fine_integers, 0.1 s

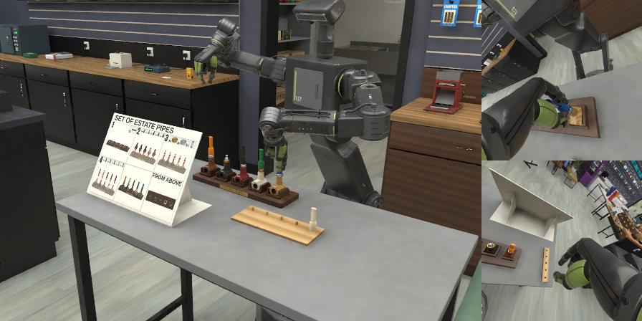R 382 -277 352, 0 0 -100, 100 0 0, 6, tips 15 32 124, 15 62 125, 7 44 74, -10 40 66, -21 39 59. L 357 165 119, -3 -1 -100, 74 67 -3, 11, tips 14 -34 124, 23 -59 125, 5 -61 125, -10 -43 56, -22 -42 51. Base. Camera 1250 1250 642, -53 -78 -34, -83 56 1
38214,-27703,35249,-22219,-22191,54,604,1544,3198,12412,1530,6231,12533,658,4373,7423,-961,3983,6607,-2119,3925,5933,35672,16546,11874,-12579,-28503,412,1082,1406,-3440,12352,2340,-5898,12505,530,-6147,12466,-985,-4283,5603,-2183,-4205,5083,0,0,0

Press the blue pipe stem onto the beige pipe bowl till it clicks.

38228,-27715,35235,-22221,-22193,40,569,1544,3149,12405,1528,6247,12554,654,4377,7436,-965,3974,6604,-2144,3973,5893,35612,16606,11742,-12581,-28504,412,0,1406,-3340,12352,2340,-5998,12505,530,-6247,12466,-1008,-4228,5588,-2146,-4206,5072,-2,-26,-3
